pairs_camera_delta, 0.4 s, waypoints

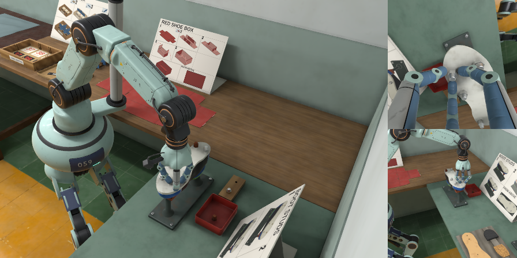R -54 158 1020, -5 80 60, -7 -60 80, 24, tips 0 -20 147, 18 10 146, -18 10 147. Camera 915, 5 -80 -60

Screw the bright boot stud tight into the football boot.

position x=+0 y=-1 z=-1 rotation rx=-0.3 ry=+4.6 rz=+3.5 grip=-16 thumb thumb_x=+0 thumb_y=+10 thumb_z=-1 index index_x=-6 index_y=-3 index_z=+0 middle middle_x=+8 middle_y=-5 middle_z=-1
